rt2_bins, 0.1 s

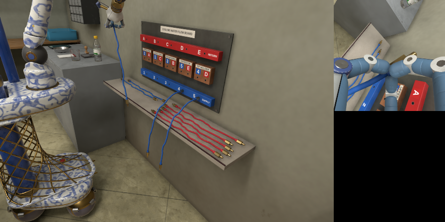R 474 -44 1210, 14 77 -62, 91 16 39, 7, tips 0 -8 133, 8 4 126, -13 11 133. Base. Camera -50 -1236 1314, 56 69 -46, 79 -61 4

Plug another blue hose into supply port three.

0 132 115 115 126 129 117 255 128 128 128 128 128 128 128 128 128 128 128 128
